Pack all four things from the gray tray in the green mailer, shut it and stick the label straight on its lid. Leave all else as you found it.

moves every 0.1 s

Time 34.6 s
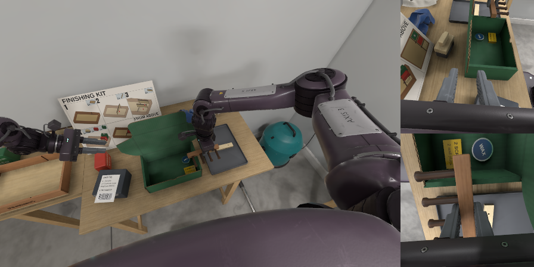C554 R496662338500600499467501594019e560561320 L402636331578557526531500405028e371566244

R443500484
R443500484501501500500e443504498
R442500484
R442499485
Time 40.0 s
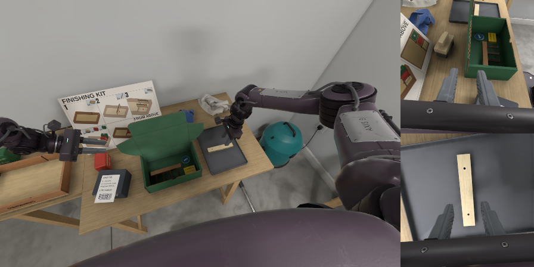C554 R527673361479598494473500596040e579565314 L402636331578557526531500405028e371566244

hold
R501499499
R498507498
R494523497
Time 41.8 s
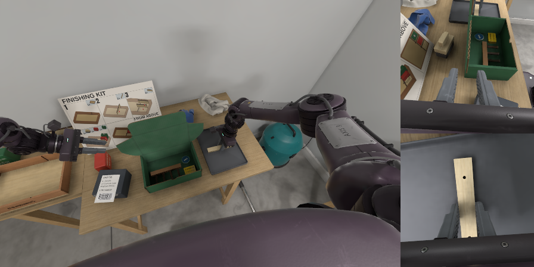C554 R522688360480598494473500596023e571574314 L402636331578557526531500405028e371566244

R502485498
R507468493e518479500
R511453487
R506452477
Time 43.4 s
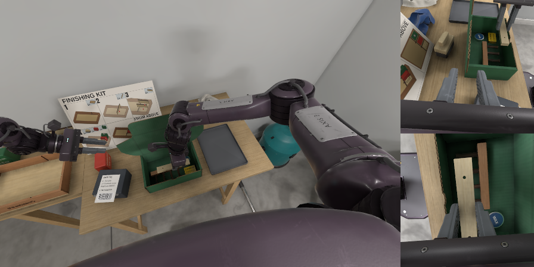C554 R464661321480598493469500595023e551567320 L402636331578557526531500405028e371567244

R465498487e463504497
R482498493e479501498
R496499497500500501500
hold
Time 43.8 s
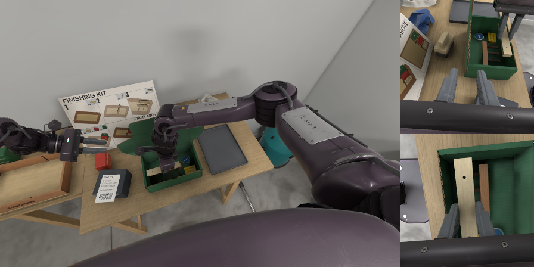C554 R457661318480598494469500595023e541568319 L402636331578557526531500405028e371567244

hold
hold
hold
R500499500
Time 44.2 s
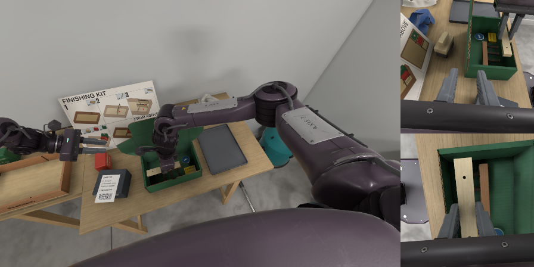C554 R457661318480598493469500595023e541568319 L402636331578557526531500405028e371566244

hold
hold
hold
R502516499
R501532499
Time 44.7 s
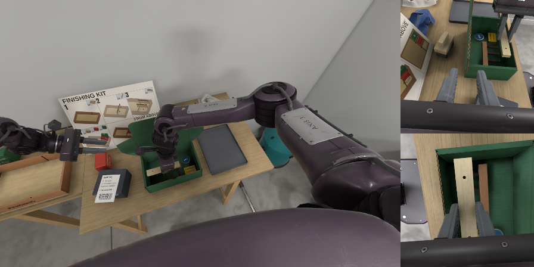C554 R457664319480598493469500595023e540570319 L402636331578557526531500405028e371566244

R500538499
R501536500
R502530499
R502523499500500500510
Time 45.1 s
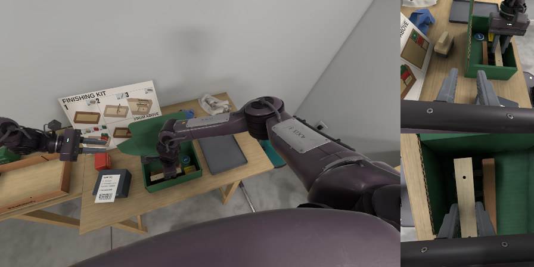C554 R457679319480598493469500595023e537578315 L402636331578557526531500405028e371566244

R502516499500500500504
R501509499500500500507
hold
R501500499
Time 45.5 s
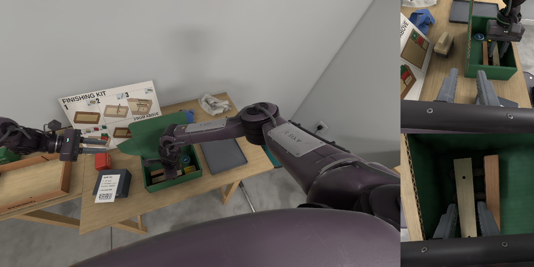C554 R457684319480598493468501595031e536580314 L402636331578557526531500405028e371566244

hold
hold
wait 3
R502499500
hold
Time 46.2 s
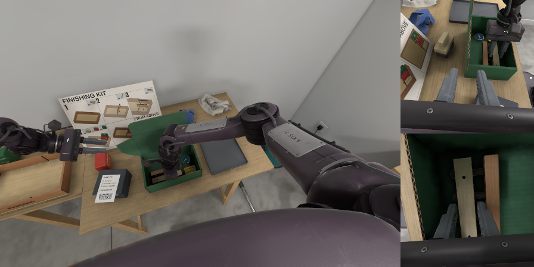C554 R457685319480598493469500595030e536580314 L402636331578557526531500405028e371566244

hold
hold
R501473499e506485507
R503448500501500500497e512473513
R510443504e516471513
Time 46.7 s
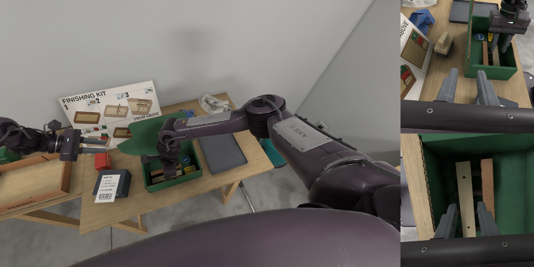C554 R457673319480598494469500595030e539574317 L402636331578557526531500405028e371566244

R519450508500500498500e517472511
R532459517500500496500
R542467523501500495500
R548471526502500494500
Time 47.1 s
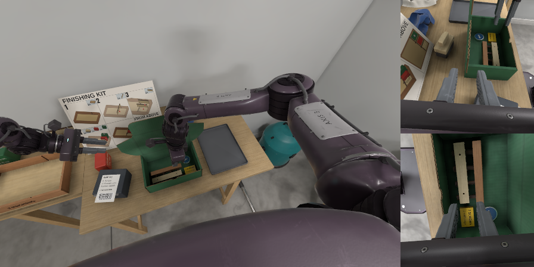C554 R470655326485599495469500595027e550563321 L402636331578557526531500405028e371566244

R550472527502500494500 L504500500
R549472527502500494500e527475500 L513507502
R547473528502500494500e520467500 L521513504
R538475533501500495500e511463500 L516510503
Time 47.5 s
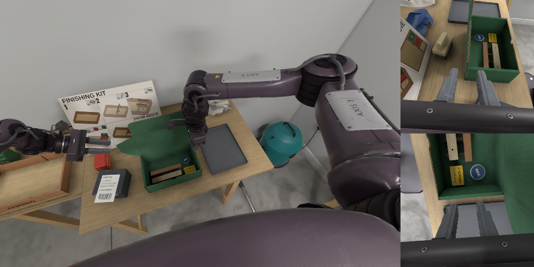C554 R488644337493600498469499595027e563551321 L405639332578557525531500405028e372569245

R527476539e502471499
R512479547499500501500e491484501
R501482549499500503500
R497488534500500503500
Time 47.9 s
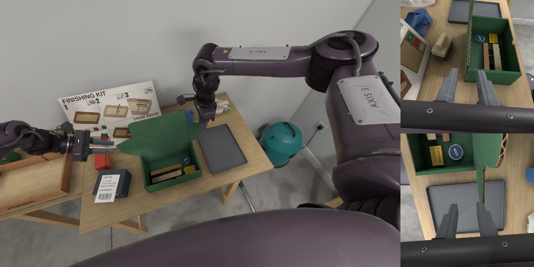C554 R497634358493600497469500595027e561542321 L408641333578557526531500405028e372569245

R498495515500500502500
R500497504
hold
hold
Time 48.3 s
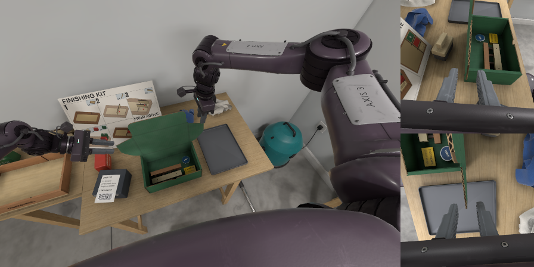C554 R496632363491600497469500595027e559542321 L408641333578557526531500405028e372569245

hold
hold
hold
R501501499 L501499500
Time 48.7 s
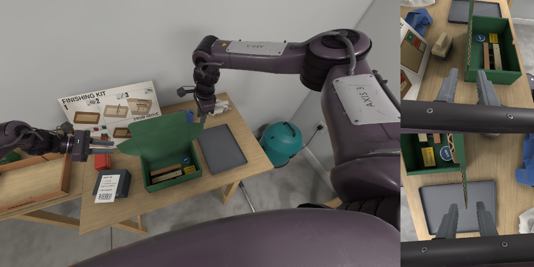C554 R496632363491600497469500595027e559542321 L408641333578557526531500405028e372569245

hold
hold
hold
R501511498 L508504501
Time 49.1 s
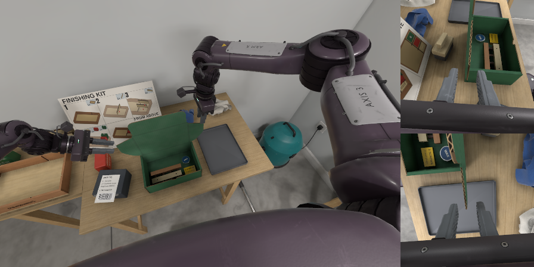C554 R496633363491600497469500595027e559542321 L408641333578557526531500405028e372569246

R500523498 L515509503
R500526498 L519511505
R499522499500500500485 L518511505500500500484
R500516498 L514508503
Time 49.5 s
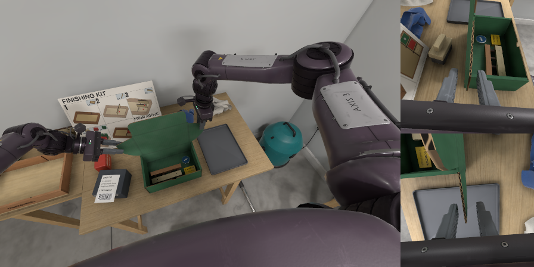C554 R495644362492600497469500595027e557548321 L415646335578557525531500405028e374573247

R501509498 L509504501
R501503498 L505501500
hold
hold
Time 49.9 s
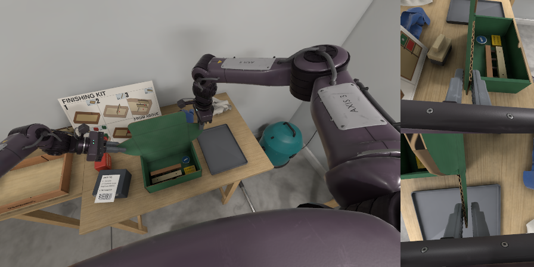C554 R495646362492600497469500595012e556549322 L416647336578557525531500405012e375574248

R501500499500500500488 L502499499500500500488
hold
hold
hold
R502500494501510501500 L504500495501490500500
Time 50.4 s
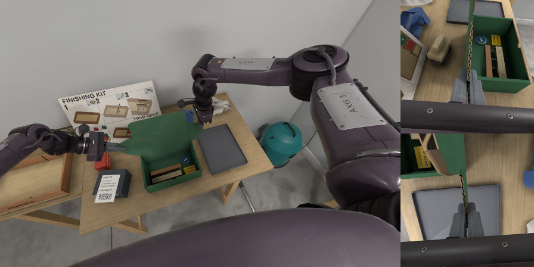C554 R495646362492600497469500595002e556549322 L416647336578557525531500405002e375574248

R504500489501520501500 L505500490501480501500
R503500486501524501500 L507500487501477500500
R502500486501525501500e510505498 L508500488501476500500
R501500487500524501500e507504498 L508500490501476500500e494495465
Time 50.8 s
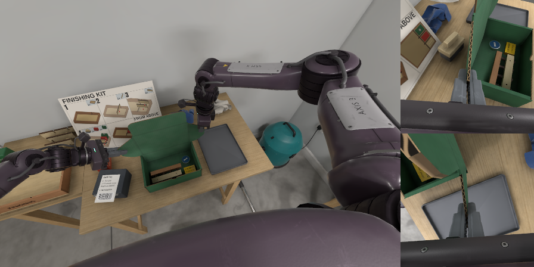C554 R496646358491600502501498600002e563551321 L418647332565557550560502420002e370576227

R500500488500524501500e506505499 L509500492501476500500e496492474
R499500488500524501500 L510500493501476499500e499496480
R498500488501524501500 L511500493501477499500
R497500488501523501500 L511500493501477499500
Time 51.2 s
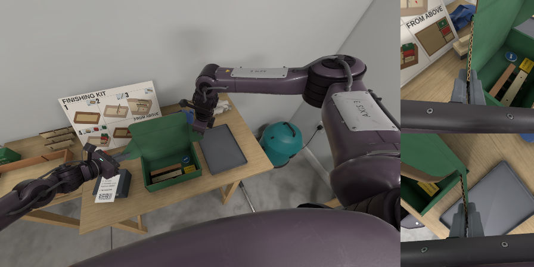C554 R495646352491599507537497593002e566554320 L421647329543556571585503447002e369573216

R496500488500523502500 L511500494501477499500
R495500489500524502500 L512500495501477499500
R494500489501524502500 L512500496502477499500
R493501489502523502500 L512501496503477500500
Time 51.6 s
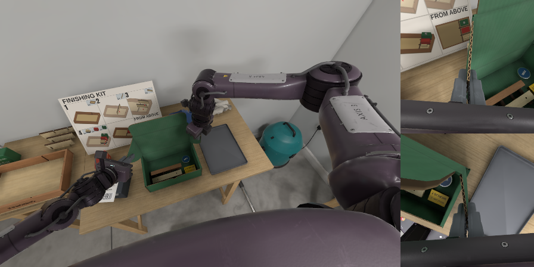C554 R493646348492599511568497573002e566557320 L425648328515554583598502481002e371580214

R493502489503522503500 L513501496504477500500
R494503488505522504500e499505500 L513502495507478499500
R495504487507521505500 L514504494509480500500
R495507486510519507500 L513506493512481500500e544547510
